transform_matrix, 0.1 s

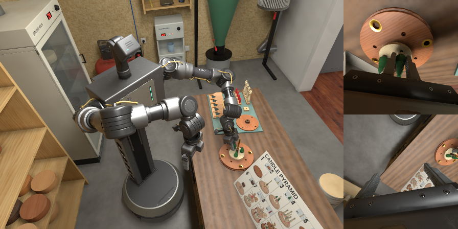R 520 -44 421, 0 0 -100, -26 97 0, 110. L 520 360 70, 33 5 -94, -16 99 0, 24. Base. Camera 867 -446 1219, -53 47 -71, 72 69 -8
right matrix: -0.967 -0.256 -0.001 0.520 -0.256 0.967 0.000 -0.044 0.001 0.000 -1.000 0.421; gripper: 0.110
left matrix: -0.931 -0.161 0.328 0.520 -0.153 0.987 0.049 0.360 -0.331 -0.005 -0.943 0.070; gripper: 0.024
base: 0.000 0.000 0.000

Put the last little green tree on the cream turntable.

left matrix: -0.930 -0.161 0.329 0.520 -0.153 0.987 0.048 0.360 -0.333 -0.006 -0.943 0.065; gripper: 0.000
